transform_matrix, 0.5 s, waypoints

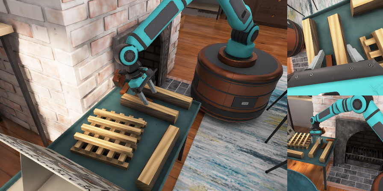R 944 -2 540, -29 39 -87, 92 35 -15, 74. Base. Camera 1478 505 1100, -56 -57 -60, -73 68 3
matrix: -0.245 0.924 -0.294 0.944 0.852 0.350 0.390 -0.002 0.463 -0.154 -0.873 0.540; gripper: 0.074
base: 0.000 0.000 0.000

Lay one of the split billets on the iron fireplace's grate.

matrix: -0.246 0.924 -0.294 0.949 0.852 0.350 0.390 -0.001 0.463 -0.154 -0.873 0.480
